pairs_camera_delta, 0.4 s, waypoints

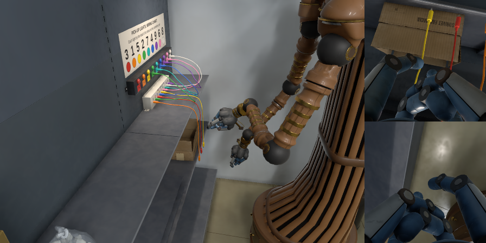R 385 318 2003, -24 81 54, 70 53 -48, 0, tips 0 28 136, 20 1 179, 0 -25 91, -20 0 178. L 175 34 1646, -71 43 56, 34 90 -26, 0, tips 0 -28 136, 17 0 179, 0 24 91, -18 0 179. Base. Camera 1641, -5 -88 -48

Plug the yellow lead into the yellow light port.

R: position x=+0 y=+0 z=+0 thumb thumb_x=+0 thumb_y=+7 thumb_z=-14 index index_x=+0 index_y=+0 index_z=+0 middle middle_x=+0 middle_y=+1 middle_z=+13 ring ring_x=+0 ring_y=+0 ring_z=+0 | L: position x=+3 y=+45 z=+28 rotation rx=+12.6 ry=-6.3 rz=-10.0 thumb thumb_x=+0 thumb_y=-6 thumb_z=-15 index index_x=+0 index_y=+0 index_z=+0 middle middle_x=+0 middle_y=-2 middle_z=+13 ring ring_x=+0 ring_y=+0 ring_z=+0 | base forward=+0 left=+0 turn_left=+0.0
